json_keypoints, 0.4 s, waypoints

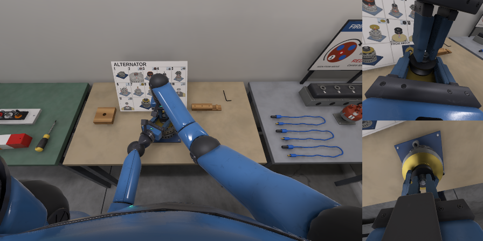R 560 128 161, 0 0 -100, 1 -100 0, 18. L 557 130 137, 89 -41 -18, -42 -91 0, 58. Base. Camera 99 5 849, 53 4 -84, 8 -100 0
{"right": {"points": [560.4, 128.2, 281.2, 560.3, 146.9, 161.1, 560.5, 108.9, 161.2]}, "left": {"points": [450.0, 179.3, 158.8, 540.9, 94.5, 137.5, 573.4, 165.0, 137.1]}, "base": [0.0, 0.0, 0.000]}

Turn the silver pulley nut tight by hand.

{"right": {"points": [561.2, 127.5, 280.8, 568.6, 135.1, 160.9, 554.3, 121.1, 160.8]}, "left": {"points": [450.8, 180.1, 158.6, 543.8, 99.9, 137.5, 572.1, 161.3, 137.1]}, "base": [-0.2, -0.1, 0.000]}
